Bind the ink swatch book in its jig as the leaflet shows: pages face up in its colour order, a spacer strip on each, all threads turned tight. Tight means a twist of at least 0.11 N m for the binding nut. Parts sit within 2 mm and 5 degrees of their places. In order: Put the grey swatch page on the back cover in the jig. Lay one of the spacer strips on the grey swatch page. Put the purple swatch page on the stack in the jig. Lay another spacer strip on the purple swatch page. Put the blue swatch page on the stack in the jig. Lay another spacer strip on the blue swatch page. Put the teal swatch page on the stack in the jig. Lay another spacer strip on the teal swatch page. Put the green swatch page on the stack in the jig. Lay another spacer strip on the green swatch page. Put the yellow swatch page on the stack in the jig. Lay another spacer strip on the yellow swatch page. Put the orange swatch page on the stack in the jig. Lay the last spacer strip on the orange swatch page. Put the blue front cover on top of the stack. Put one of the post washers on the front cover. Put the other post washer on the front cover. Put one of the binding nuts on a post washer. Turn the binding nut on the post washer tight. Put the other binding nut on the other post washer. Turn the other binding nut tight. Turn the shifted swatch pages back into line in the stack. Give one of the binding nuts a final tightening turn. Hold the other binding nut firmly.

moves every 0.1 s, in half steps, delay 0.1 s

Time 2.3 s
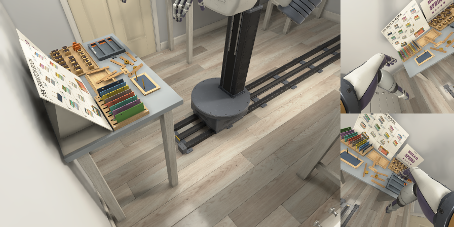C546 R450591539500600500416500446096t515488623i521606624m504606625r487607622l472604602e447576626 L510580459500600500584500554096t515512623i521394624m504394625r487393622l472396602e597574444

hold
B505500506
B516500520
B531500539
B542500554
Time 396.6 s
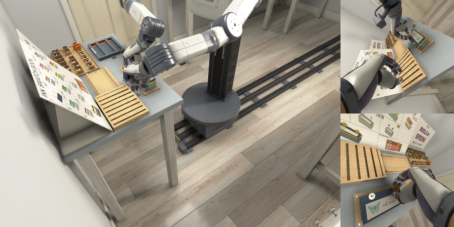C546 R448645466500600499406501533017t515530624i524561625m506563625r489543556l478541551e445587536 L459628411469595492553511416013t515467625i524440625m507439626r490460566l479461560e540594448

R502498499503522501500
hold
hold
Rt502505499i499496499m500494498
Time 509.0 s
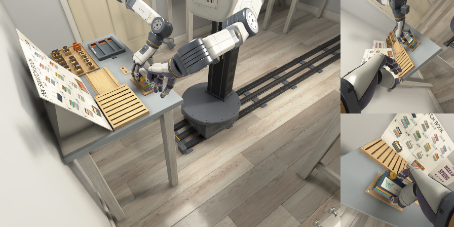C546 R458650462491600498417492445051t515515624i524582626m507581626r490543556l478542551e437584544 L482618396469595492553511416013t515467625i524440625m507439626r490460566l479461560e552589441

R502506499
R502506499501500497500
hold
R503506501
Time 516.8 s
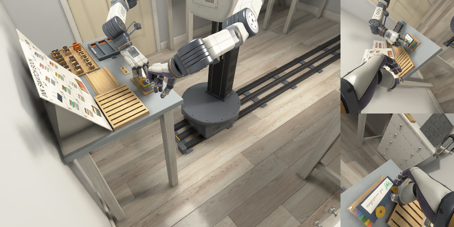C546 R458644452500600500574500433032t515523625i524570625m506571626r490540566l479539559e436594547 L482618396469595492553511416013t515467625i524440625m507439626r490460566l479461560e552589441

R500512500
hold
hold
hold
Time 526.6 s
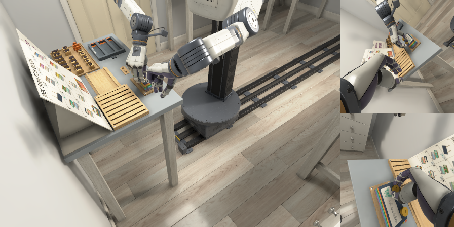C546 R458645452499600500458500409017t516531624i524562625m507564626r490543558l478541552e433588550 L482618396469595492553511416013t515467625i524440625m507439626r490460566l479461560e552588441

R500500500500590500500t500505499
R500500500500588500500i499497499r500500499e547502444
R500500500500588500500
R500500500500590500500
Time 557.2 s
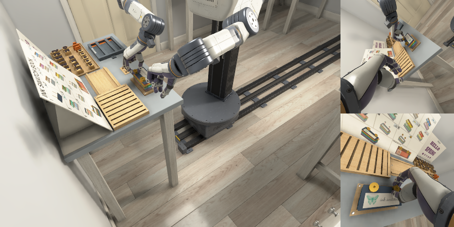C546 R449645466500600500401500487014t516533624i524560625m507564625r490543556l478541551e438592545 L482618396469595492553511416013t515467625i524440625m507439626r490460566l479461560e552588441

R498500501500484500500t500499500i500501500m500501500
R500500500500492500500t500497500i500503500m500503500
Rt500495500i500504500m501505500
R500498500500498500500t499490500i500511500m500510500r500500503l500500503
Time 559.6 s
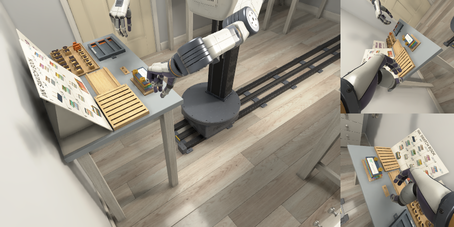C546 R440614499500600500467500406035t515521624i524572625m506572625r490540566l479539560e418579599 L482618396469595492553511416013t515467625i524440625m507439626r490460566l479461560e552588441

hold
hold
R499502503
R498504501
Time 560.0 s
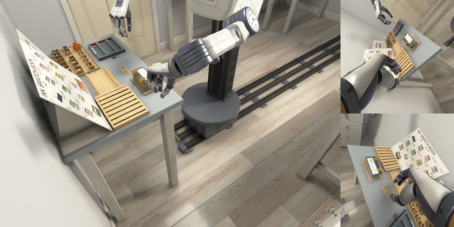C546 R440614499500600500467500406035t515521624i524572625m506572625r490540566l479539560e418579599 L482618396469595492553511416013t515467625i524440625m507439626r490460566l479461560e552588441

hold
hold
hold
hold
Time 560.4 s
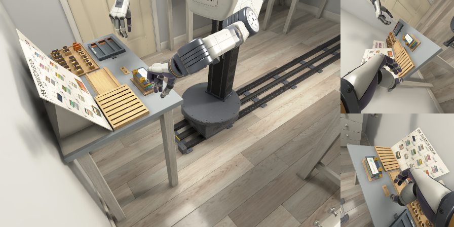C546 R440615499500600500467500406035t515521624i524572625m506572625r490540566l479539560e418579599 L482618396469595492553511416013t515467625i524440625m507439626r490460566l479461560e552588441

hold
hold
hold
hold
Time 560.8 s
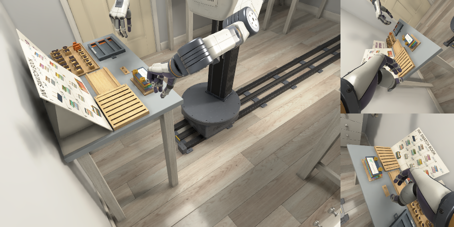C546 R440615499500600500467500406035t515521624i524572625m506572625r490540566l479539560e418579599 L482618396469595492553511416013t515467625i524440625m507439626r490460566l479461560e552588441

hold
hold
hold
hold
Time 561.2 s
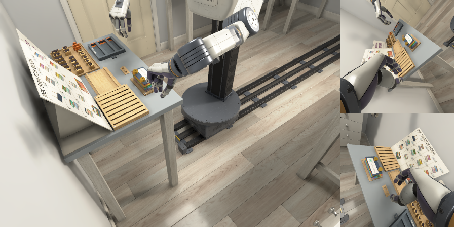C546 R440615499500600500467500406035t515521624i524572625m506572625r490540566l479539560e418579599 L482618396469595492553511416013t515467625i524440625m507439626r490460566l479461560e552588441

done
